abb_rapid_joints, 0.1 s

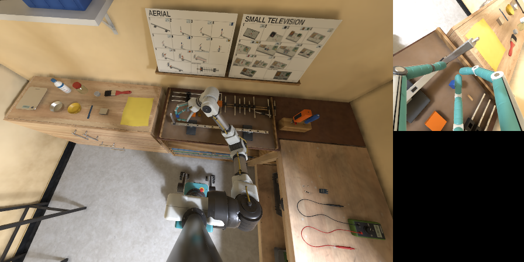R joints 63 8 -37 107 75 -97 54, 572 172 148, -5 70 -71, 94 27 20, 22, tips 0 -34 199, 7 4 200, -8 4 200. Torso joints 237. Base. Camera 162 2 934, 36 4 -93, 10 -99 0
MoveAbsJ [62.7,7.8,-36.9,106.9,74.9,-97.0,54.4], vmax, fine, tool0;
g_MoveTo 21.6;
Set_thumb [0.0,-34.5,198.7];
Set_index [7.2,4.4,199.8];
Set_middle [-7.6,4.1,200.0];
Set_torso [237.3];
Set_base [0.0,0.0,0.0];

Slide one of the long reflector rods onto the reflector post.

MoveAbsJ [70.1,7.4,-41.1,95.9,79.4,-100.2,23.8], vmax, fine, tool0;
g_MoveTo 21.3;
Set_thumb [0.0,-34.5,198.8];
Set_index [8.0,4.5,199.7];
Set_middle [-7.8,4.3,199.8];
Set_base [0.2,0.1,0.0];
